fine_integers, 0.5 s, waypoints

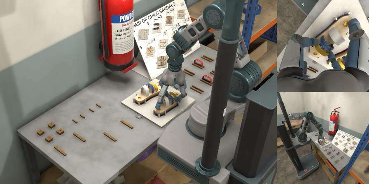R 342 -152 60, 3 0 -100, 100 -1 3, 44, tips 0 -31 156, 97 0 156, 0 32 157, -97 0 156. Base. Camera -504 1022 1263, 52 -58 -63, -74 -67 0
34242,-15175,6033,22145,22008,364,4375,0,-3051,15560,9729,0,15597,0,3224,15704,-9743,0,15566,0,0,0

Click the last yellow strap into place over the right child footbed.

34291,-15241,4575,22145,22006,361,2889,0,-14,13920,9767,0,15580,0,-1674,12206,-9708,0,15582,0,0,-1
